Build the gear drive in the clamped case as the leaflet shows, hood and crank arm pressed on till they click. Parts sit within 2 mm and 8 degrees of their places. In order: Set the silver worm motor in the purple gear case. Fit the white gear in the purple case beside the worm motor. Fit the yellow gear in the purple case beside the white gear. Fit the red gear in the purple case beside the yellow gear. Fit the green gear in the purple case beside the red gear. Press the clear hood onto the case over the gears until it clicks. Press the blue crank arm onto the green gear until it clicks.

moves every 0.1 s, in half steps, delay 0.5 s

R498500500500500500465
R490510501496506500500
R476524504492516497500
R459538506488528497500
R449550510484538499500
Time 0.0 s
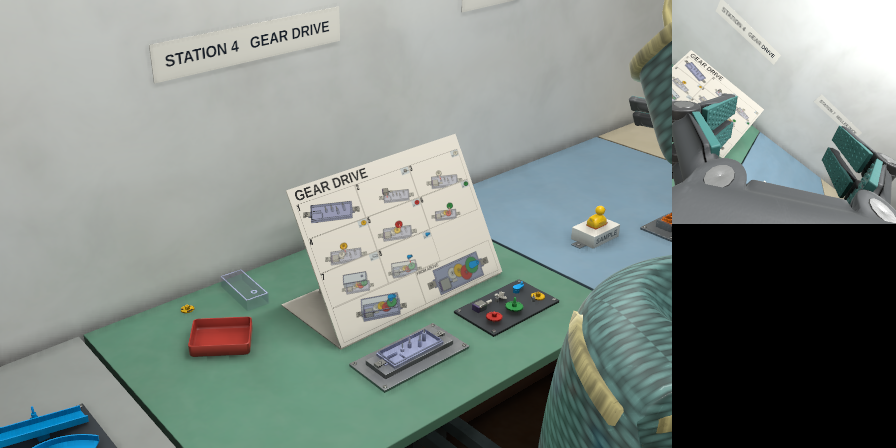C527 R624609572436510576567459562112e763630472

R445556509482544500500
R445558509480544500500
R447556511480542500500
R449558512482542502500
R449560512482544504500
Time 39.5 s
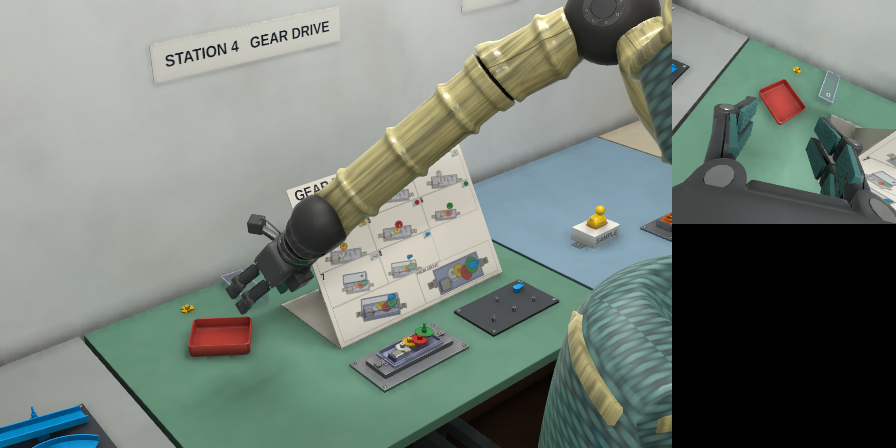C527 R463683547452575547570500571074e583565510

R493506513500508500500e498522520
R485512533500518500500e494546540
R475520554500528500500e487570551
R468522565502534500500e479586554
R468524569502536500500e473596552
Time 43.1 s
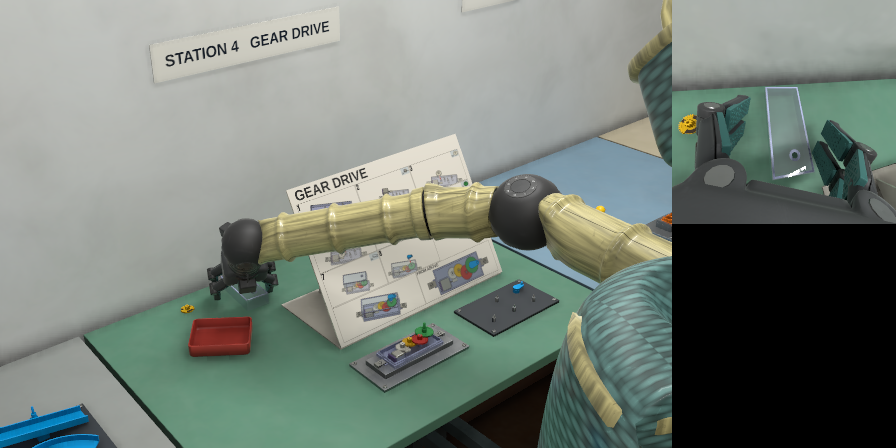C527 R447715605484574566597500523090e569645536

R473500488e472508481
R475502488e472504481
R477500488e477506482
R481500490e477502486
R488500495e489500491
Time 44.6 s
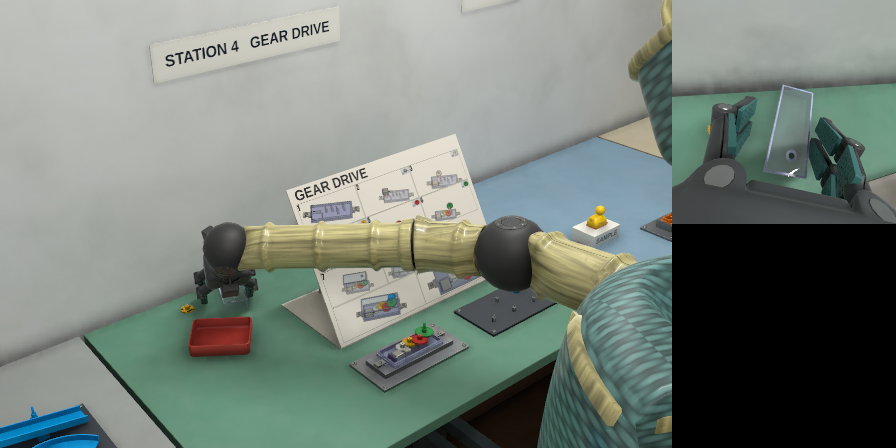C527 R440715604483574565597500525076e564660532

hold
hold
R500498500500500500460
R500500500500500500460
R500500500500500500460
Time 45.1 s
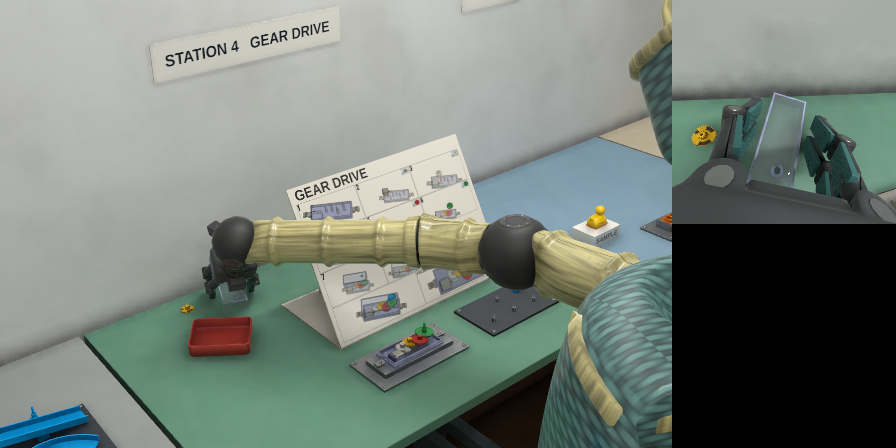C527 R441716608481574565596500528064e565660532

R500500498500500500460
R500500500500500500490
R500500500500500500490
R500500500500500500490
hold
hold
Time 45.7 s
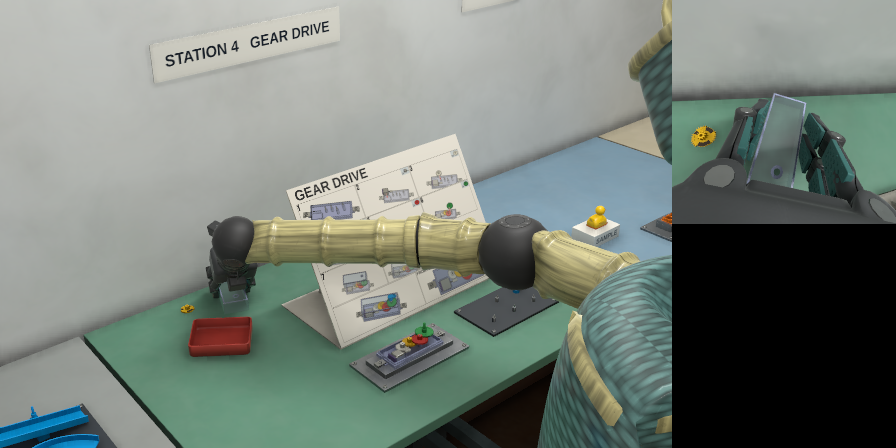C527 R441716608481574565596500528048e565660532

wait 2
R500482496
R501462490
R506444476500498500500
R513438461500492500500
R521450450500480500500
R526472438498470500500
R530486432498464500500
R532492429498462500500
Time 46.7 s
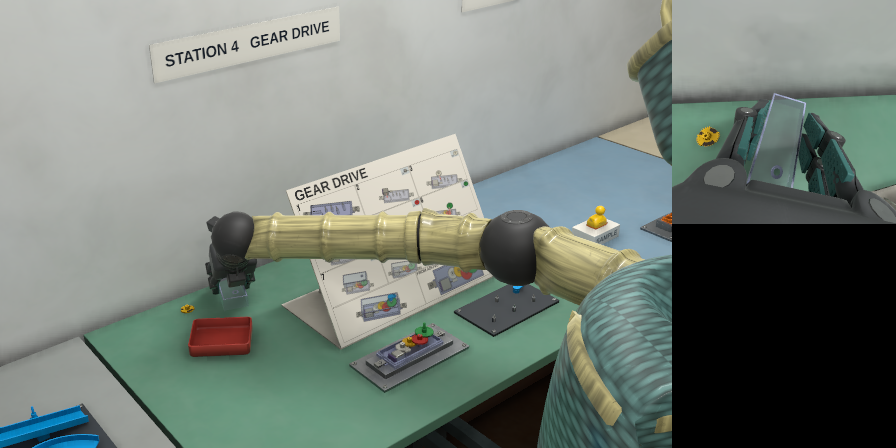C527 R441710606481574565596500528047e568656534

R532496429498462500500
R530498430498462500500e578508529
R530498430498462500500
R532498431500462500500
R532498429500462500500
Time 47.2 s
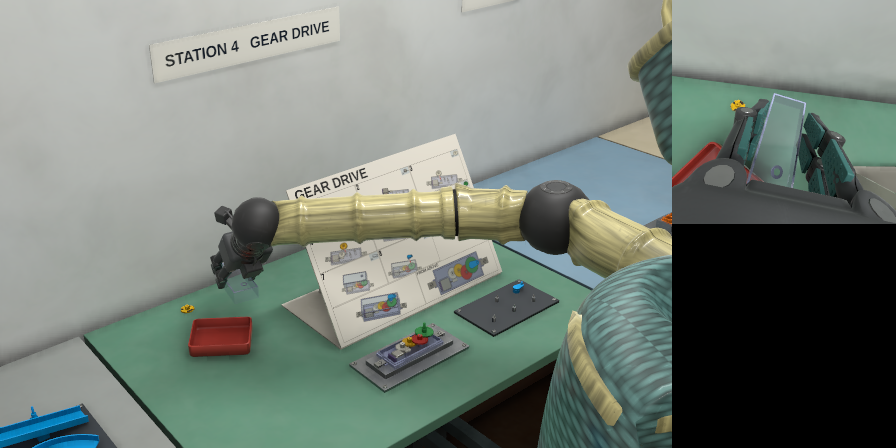C527 R447701590466573559586500550047e589651547

R534496429498462500500
R538496431498460498500
R542496433498460498500e563502514
R546498438498462500500
R551498442498462500500
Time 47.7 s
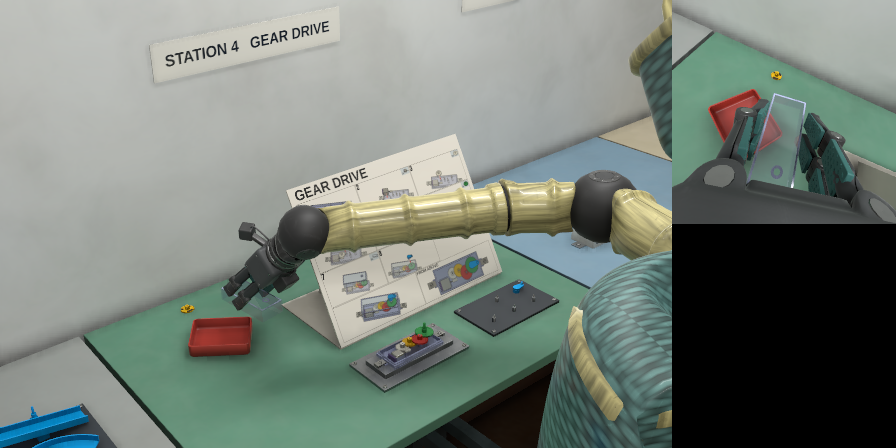C527 R457700569446573542561500579047e608651553

R559494451498462500500
R564498457498462500500
R571500470498460500500
R576500481498460500500
R577498493500462500500
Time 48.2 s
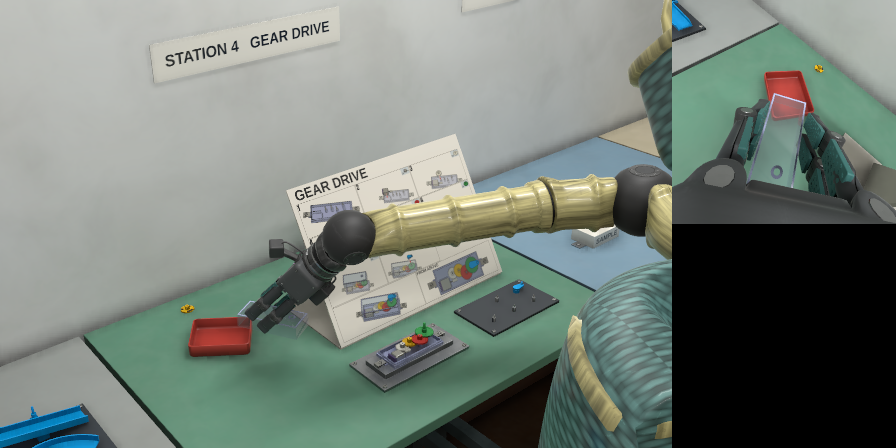C527 R469698552435573520530500595047e625651557

R576500501500462500500e581522495
R576502509498460500500e573532492
R577504515498460498500e569536490
R577502517498462498500
R577502517498462500500
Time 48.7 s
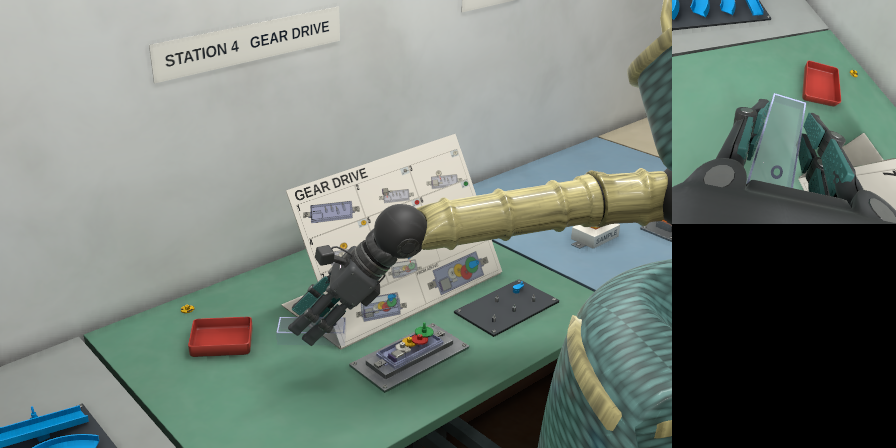C527 R486698544432573499498500600047e647650558

R577502517500462500500
R575504517500462500500
R565516514500468500500
R553530511498478498500
R534534507500488498500
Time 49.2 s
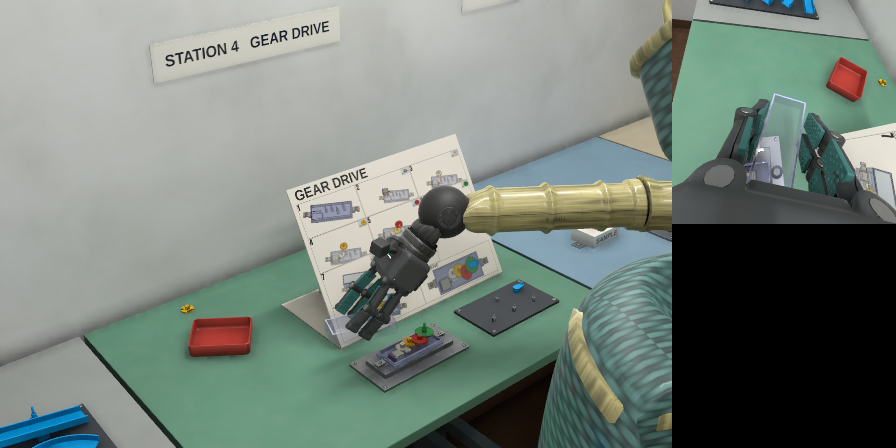C527 R507698548437574475464500593047e665659555

R512530503
R502518500
hold
R500500500
hold
